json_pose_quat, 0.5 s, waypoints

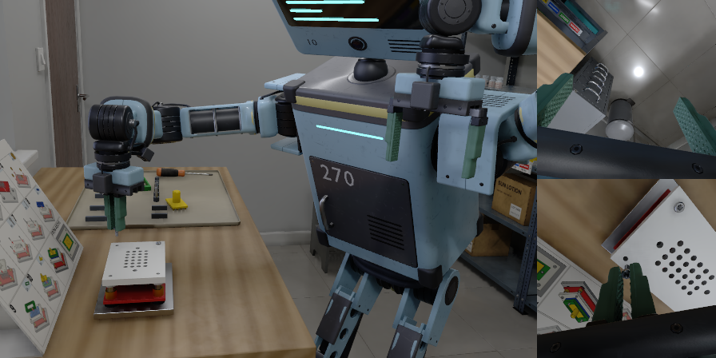R 536 -278 120, -1 1 -100, -40 92 1, 9. L 331 277 338, 0 0 -100, 0 100 0, 110. Base. Camera 994 616 491, -68 -68 -26, -72 70 5
{"right": {"position": [0.536, -0.278, 0.120], "rotation": [0.004, 0.206, -0.979, -0.004], "gripper": 0.009}, "left": {"position": [0.331, 0.277, 0.338], "rotation": [0.000, 0.000, -1.000, 0.000], "gripper": 0.110}, "base": [0.000, 0.000, 0.000]}

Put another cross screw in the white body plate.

{"right": {"position": [0.536, -0.280, 0.107], "rotation": [0.004, 0.279, -0.960, -0.004], "gripper": 0.000}}
